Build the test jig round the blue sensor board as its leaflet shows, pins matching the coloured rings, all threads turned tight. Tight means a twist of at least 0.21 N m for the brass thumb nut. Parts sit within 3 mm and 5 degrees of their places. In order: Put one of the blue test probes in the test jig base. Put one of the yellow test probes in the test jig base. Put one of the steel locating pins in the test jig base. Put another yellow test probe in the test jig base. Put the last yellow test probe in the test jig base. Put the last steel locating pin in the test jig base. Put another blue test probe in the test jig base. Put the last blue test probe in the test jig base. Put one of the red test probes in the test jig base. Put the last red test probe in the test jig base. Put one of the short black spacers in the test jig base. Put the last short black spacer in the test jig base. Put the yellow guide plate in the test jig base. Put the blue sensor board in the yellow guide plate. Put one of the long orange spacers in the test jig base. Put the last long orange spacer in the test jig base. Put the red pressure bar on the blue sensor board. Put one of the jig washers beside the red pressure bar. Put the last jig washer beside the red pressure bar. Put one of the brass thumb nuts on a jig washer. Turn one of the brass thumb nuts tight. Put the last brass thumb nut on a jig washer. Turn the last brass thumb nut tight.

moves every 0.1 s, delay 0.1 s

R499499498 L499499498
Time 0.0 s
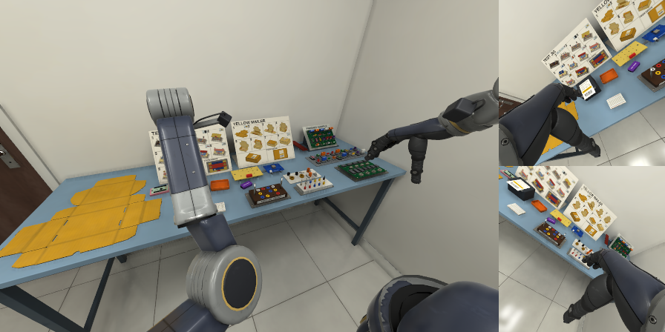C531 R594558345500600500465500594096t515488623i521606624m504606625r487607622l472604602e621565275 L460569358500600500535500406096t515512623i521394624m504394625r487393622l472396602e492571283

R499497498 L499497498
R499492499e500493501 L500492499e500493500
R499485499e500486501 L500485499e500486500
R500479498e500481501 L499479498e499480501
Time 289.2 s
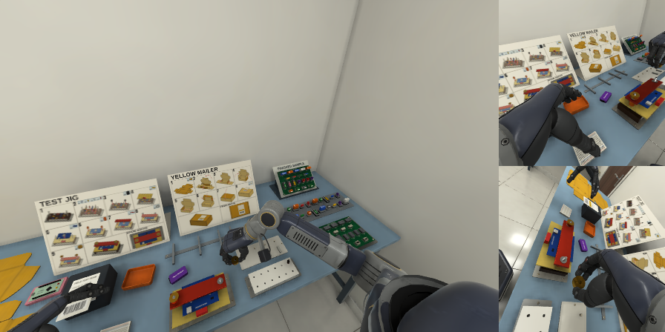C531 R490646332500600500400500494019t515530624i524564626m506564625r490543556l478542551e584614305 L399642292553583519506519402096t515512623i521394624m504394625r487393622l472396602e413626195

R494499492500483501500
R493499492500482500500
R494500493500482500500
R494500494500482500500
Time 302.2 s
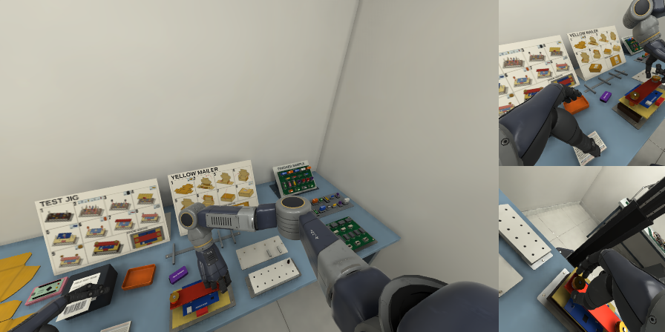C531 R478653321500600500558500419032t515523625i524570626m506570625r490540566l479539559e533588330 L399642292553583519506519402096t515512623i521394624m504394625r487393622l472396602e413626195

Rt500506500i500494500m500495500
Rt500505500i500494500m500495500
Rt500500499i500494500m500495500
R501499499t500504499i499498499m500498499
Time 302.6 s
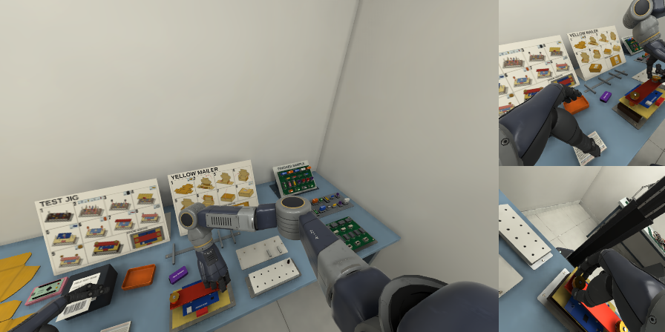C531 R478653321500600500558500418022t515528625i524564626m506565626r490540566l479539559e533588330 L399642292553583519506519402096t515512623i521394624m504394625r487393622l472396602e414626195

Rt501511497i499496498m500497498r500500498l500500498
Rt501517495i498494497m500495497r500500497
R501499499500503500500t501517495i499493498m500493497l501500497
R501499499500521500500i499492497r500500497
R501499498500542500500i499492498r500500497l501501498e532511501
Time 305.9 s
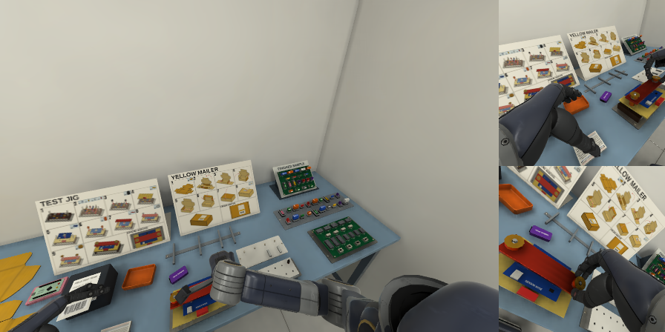C531 R478653321501600499454501589025t516526625i524565626m507567625r490542556l478542551e561630297 L399642292553583519506519402096t515512623i521394624m504394625r487393622l472396602e413626196

R502500499500445501500m500503500r500499504l500499504
R501500498499445501500r501497505l500499503
R501500499499449501500i499501500r500499506l501499505
R501499500499452501500
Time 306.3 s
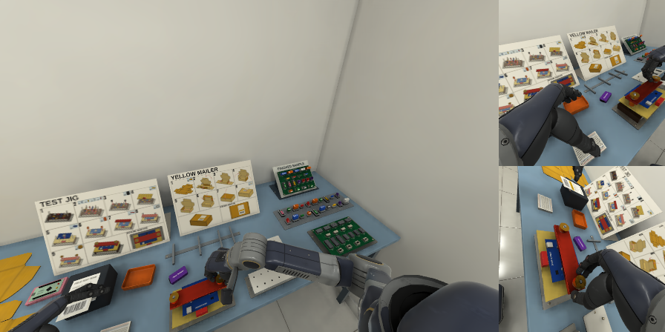C531 R478653321502600501404502527033t515523625i524571626m507571625r490540560l478540554e578617306 L399642292553583519506519402096t515512623i521394624m504394625r487393622l472396602e413626195

R500499500500453501500r500501503l500500503
R500498500500453501500t500501500r500500502l500500502
R500498499499452501500r500500502
R500499499499449501500
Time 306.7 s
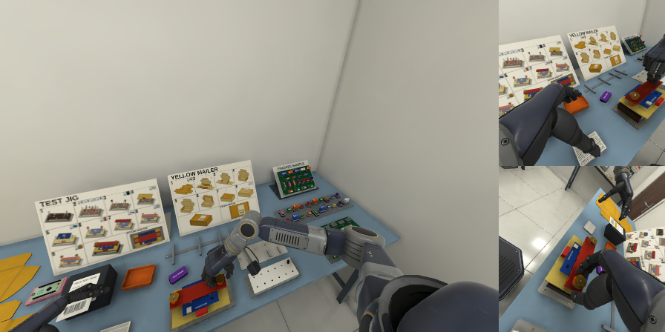C531 R478653321501600501410501456033t515523625i523571626m507571625r490540565l478540558e577604318 L399642292553583519506519402096t515512623i521394624m504394625r487393622l472396602e413626195

R500499499500446500500r500500501l501499501
R500499499500445500500e450482521
R500500499500446501500
R500500499500446501500e448481512
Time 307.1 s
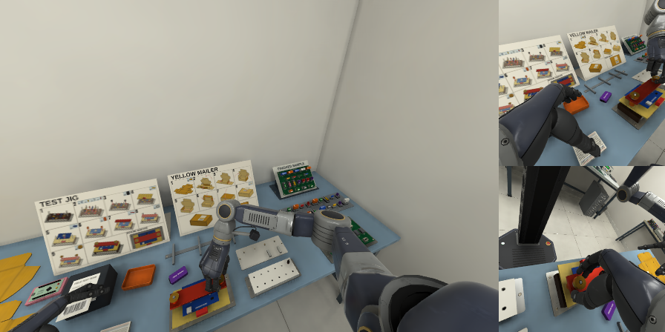C531 R478653321500600501470501405032t515524625i523571626m507571625r490540566l479539559e559598327 L399642292553583519506519402096t515512623i521394624m504394625r487393622l472396602e413626195

R501499499500446500500
R501499499501446500500
R501500499501457500500e465487499
R501499499500479500500
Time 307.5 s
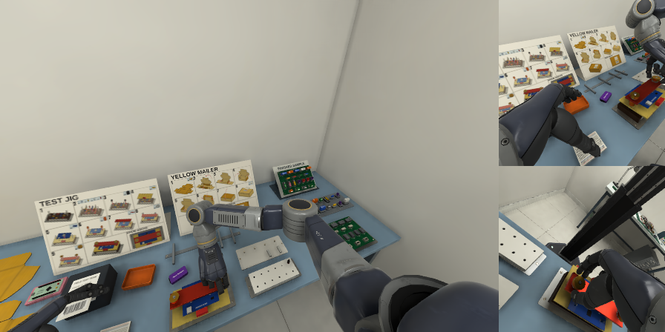C531 R478653320499600500549501413032t515524625i523571626m507571625r490540566l479539559e537591330 L399642292553583519506519402096t515512623i521394624m504394625r487393622l472396602e414626195

R502499500500494500500
hold
Rt500507500i500494500m500495500
R501500499
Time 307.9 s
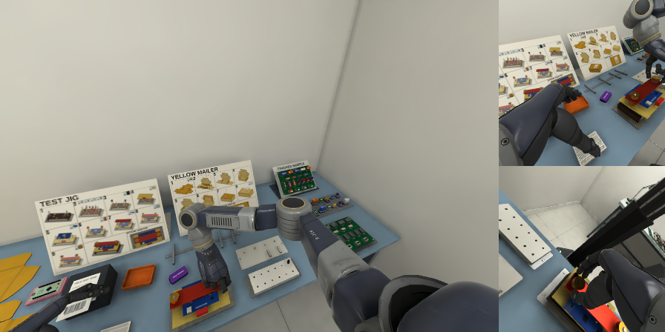C531 R478653321499600500558500419032t515524625i523571626m507570625r490540566l479539559e533589329 L399642292553583519506519402096t515512623i521394624m504394625r487393622l472396602e413626195

Rt500507500i500494500m500495500
Rt500501500i500494500m500495500
Rt500500499i500499500m500494500
Rt500507498i500497499m500498499
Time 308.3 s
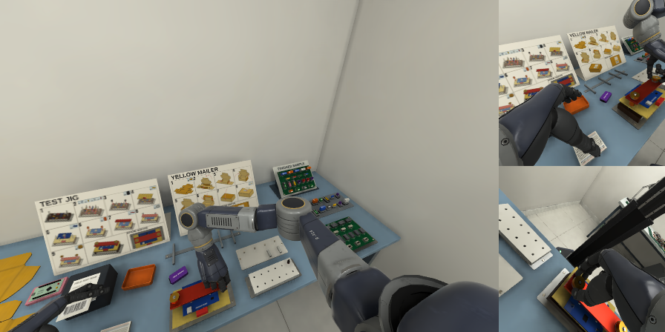C531 R478653321499600500558500418022t516527625i524565626m507565626r490540566l479539559e533589329 L399642292553583519506519402096t515512623i521394624m504394625r487393622l472396602e414626195

Rt500514496i499495498m499497498r500500498l500500499
Rt501516496i499494498m499497498r500500497l500500497
R501500499500511500500m500496498l501500497
R501500499500532500500i499493498m500495498r500500497e523508501
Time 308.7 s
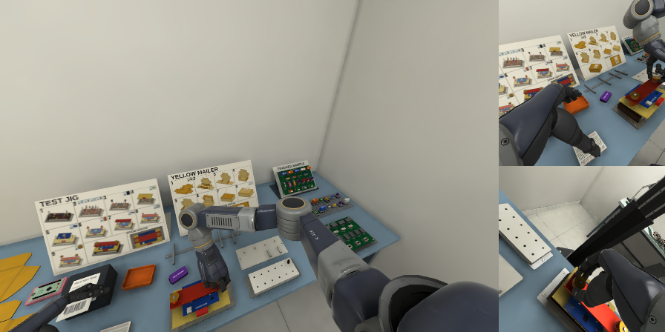C531 R478653321499600500556501417020t515529625i524565626m506564625r490540564l479539557e533589329 L399642292553583519506519402096t515512623i521394624m504394625r487393622l472396602e414626195

R502500499500548500500r500500497l501501497
R502499499500553500500e547516497
R502499499500554501500t502515496r500500497l500500498
R501500499500554501500t503517496i499492498m500494498r500501497l500500498e551517488
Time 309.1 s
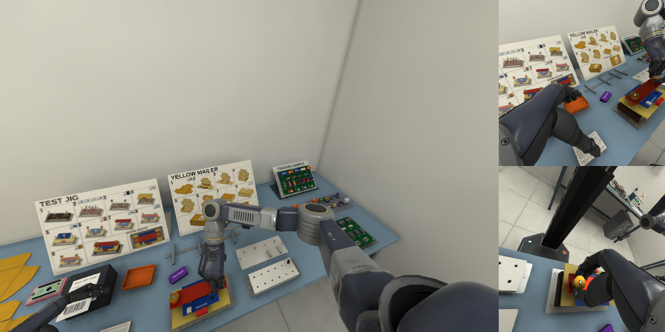C531 R478653321500600501488501401020t514529624i524564625m506564625r490540560l479540554e548594329 L399642292553583519506519402096t515512623i521394624m504394625r487393622l472396602e413626195

R501500499500554500500t504518495i499491498l500500498
R501499499500554500500t503515496i499492498r500501498l500501498
R501500499500553500500t504516495e541513478
R501500498500551500500t504517495i498491497m500493497r499501498l500501499e532519474
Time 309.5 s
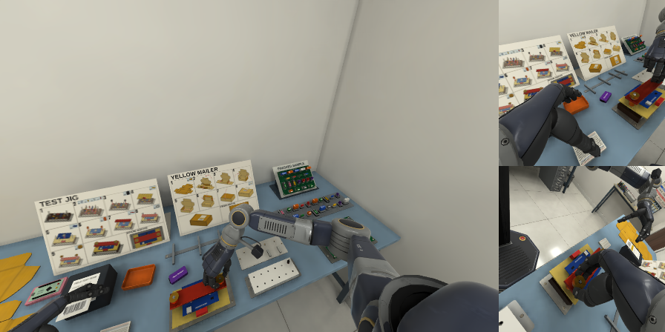C531 R478653321501600501419501442019t514530625i525564626m506564625r490541558l479540552e570601322 L399642292553583519506519402096t515512623i521394624m504394625r487393622l472396602e413626195

R501500498500549500500l500501499e522525471
R501500499500548500500i498490497r500501499
R500500499500547500500r500502499
R500500499500549500500
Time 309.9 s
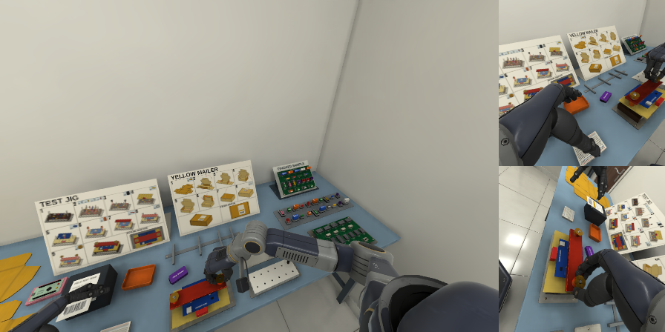C531 R478653321501600500401501512019t515530625i524564626m507564625r490542556l478541551e580611311 L399642292553583519506519402096t515512623i521394624m504394625r487393622l472396602e413626195

R500499499500553500500
R500499499500555500500
R500499500501555499500
R500499500500554499500e448520491
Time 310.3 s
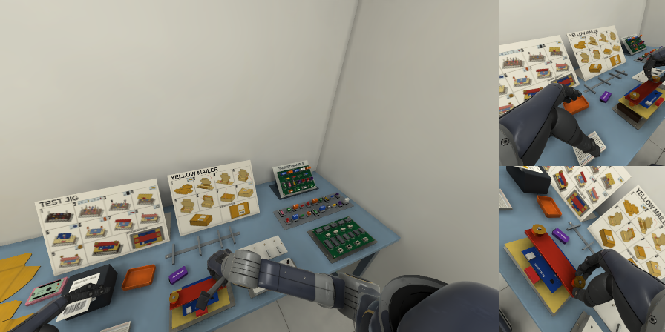C531 R478653321500600499439501580019t514530625i524564626m507564625r490543556l478541551e571626298 L399642292553583519506519402096t515512623i521394624m504394625r487393622l472396602e413626195

R501499500500552499500t505518494i498491497
R501499499501534499500
R501499499501513499500
hold
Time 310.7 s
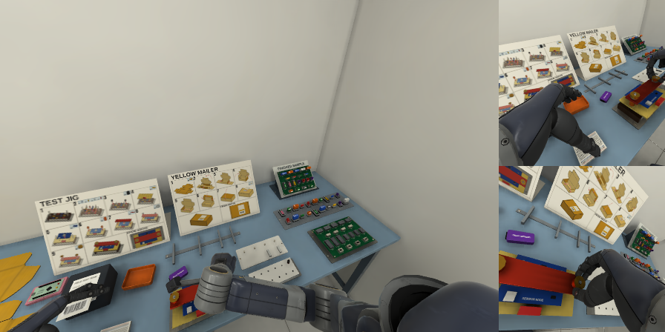C531 R478653321500600500496500600019t515529625i524564625m507564625r490543556l478541551e553632295 L399642292553583519506519402096t515512623i521394624m504394625r487393622l472396602e413626195

hold
Rt504515496i499493498m499495498
R500500500500496498500t501506499i500497499m500498499
R500500500500477498500t499499500i500501500m500501500e520497502
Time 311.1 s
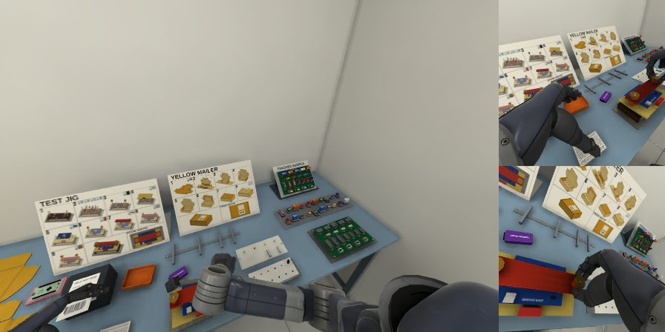C531 R478653321500600500496500600020t515529625i524564626m506564625r490543556l478541551e552632295 L399642292553583519506519402096t515512623i521394624m504394625r487393622l472396602e413626195

R501500500500456499500t500498500i500502500m501502500e541494501
R502500499500447500500t500498500i500503500m500504500e550487505
R502500499500446500500t500497500i500504500m500504500
R502500499500446500500t500496499i500504500m500504500r500499502l501498502
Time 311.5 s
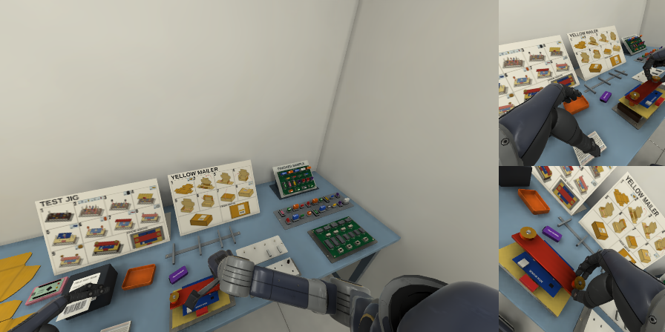C531 R478653321502600501437500577026t515526625i524567625m507567625r490543556l478541551e566629297 L399642292553583519506519402096t515512623i521394624m504394625r487393622l472396602e413626195

R502501498499446500500t500496499r500498506l500498505
R502501499499448500500t500499499r500498504l500499504
R501500500499451500500m500501500r500497504l500500503
R501499500499452501500t500501500r500498504
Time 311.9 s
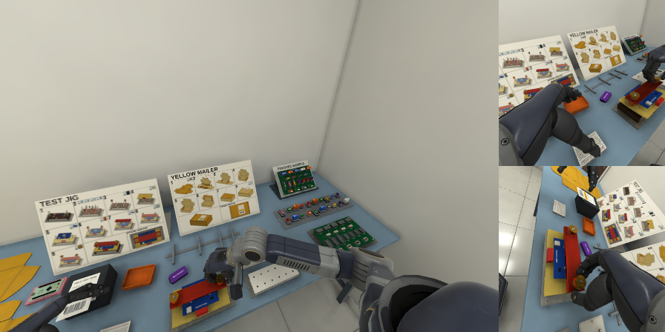C531 R478653321502600502400501509032t515522624i524570626m507570625r490541560l478540555e580614308 L399642292553583519506519402096t515512623i521394624m504394625r487393622l472396602e413626195

R500498500499452501500l500500502
R500499499500450501500
R500499499500447501500r500500502l500500502
R500499499500446500500r500501502e455483524
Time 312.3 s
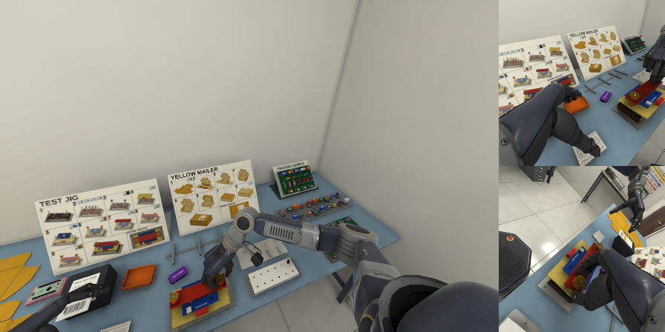C531 R478653321500600502421501438032t515523624i524570626m507570625r490539564l478540557e573604319 L399642292553583519506519402096t515512623i521394624m504394625r487393622l472396602e413626195

R500499499500446500500l501500502
R500499499500446500500e448481516
R501500499500446500500
R501500500500446500500e448480507
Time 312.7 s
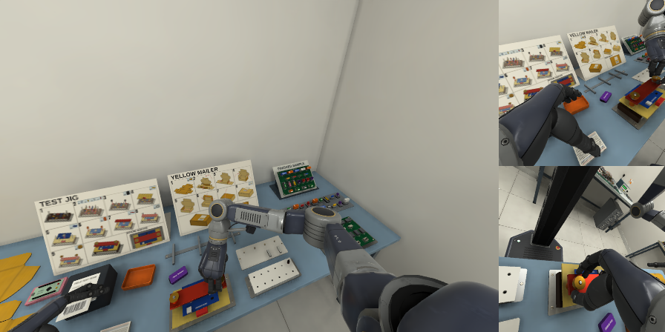C531 R478653321499600500493500400032t515523624i524570626m507570625r490540566l479540559e553596328 L399642292553583519506519402096t515512623i521394624m504394625r487393622l472396602e413626195

R501500500500446500500
R501499499500459500500
R501499499500481500500
hold
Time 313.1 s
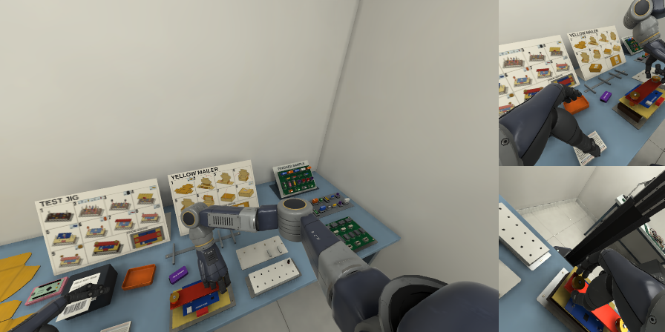C531 R478653321499600499557500418032t515523624i524570626m507570625r490540566l479540559e534590329 L399642292553583519506519402096t515512623i521394624m504394625r487393622l472396602e414626195

hold
Rt500504500i500494500m500495500
hold
Rt500504500i500494500m500495500
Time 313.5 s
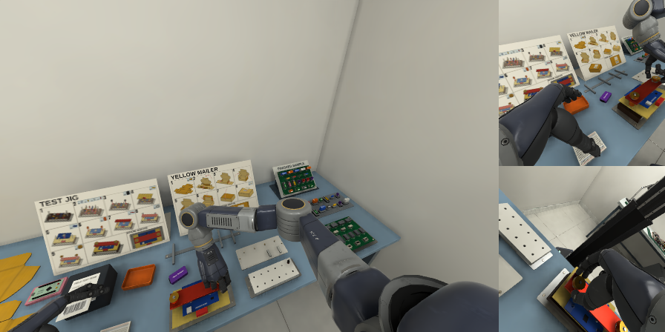C531 R478653321499600499558500418027t515525624i524567626m507568625r490540566l479540559e533589329 L399642292553583519506519402096t515512623i521394624m504394625r487393622l472396602e413626195

Rt500503500i500494500m500495500
Rt500503500i500499500m500495500
Rt500501500i499498499m500499500
Rt500508498i499495498m499497498r500500498l500500499
Rt501513496i499492497m499495497r500500497l500500497
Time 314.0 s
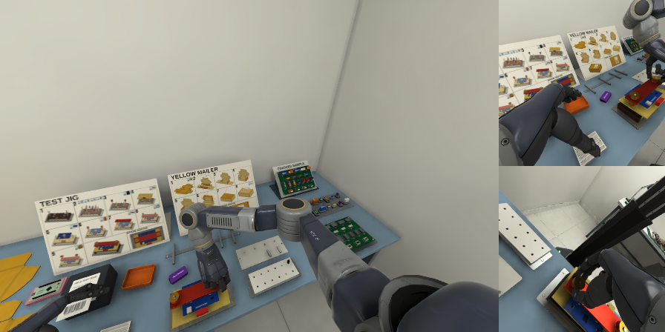C531 R478653321499600499557500418022t515527624i524564626m507564626r490540566l479540559e533589329 L399642292553583519506519402096t515512623i521394624m504394625r487393622l472396602e413626195

R501500499500512500500t501510497i499494498m500496498r500500497
R501500499500534500500t500510497i499493498m500495498r500500497l501501498e526508501
R501499499500549501500r500500497l501501498
R502499499500553501500t501511498r500500497l501501498e548517496
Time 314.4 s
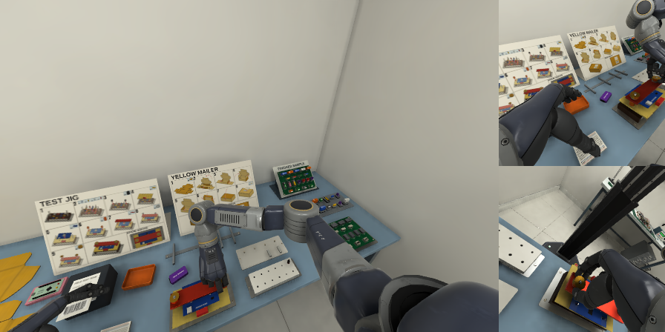C531 R478653321499600500527500404020t515528624i524563625m506564625r490540562l479540556e538591330 L399642292553583519506519402096t515512623i521394624m504394625r487393622l472396602e414626195

R501499499500554500500m500494498r500500497l500500498
R501499500500554500500t502512497r500500497l500500498e550517487
R501499500500554500500t502513497l500500498
R501500500500554500500t502513496i498492498m499493497r500501498l500501498e546514479
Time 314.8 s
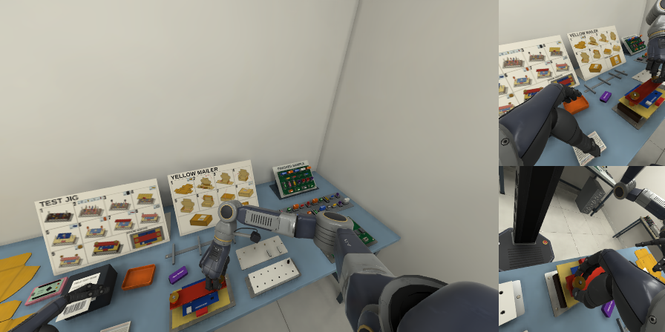C531 R478653321499600501447500415020t515529624i524562625m507564625r490540559l479541553e560599326 L399642292553583519506519402096t515512623i521394624m504394625r487393622l472396602e413626195

R501500500500552500500t502514496m499492497
R501500500500549500500l500501499
R501500500500547500500t502514496r499501499
R501500499500546500500i499491497l500500499
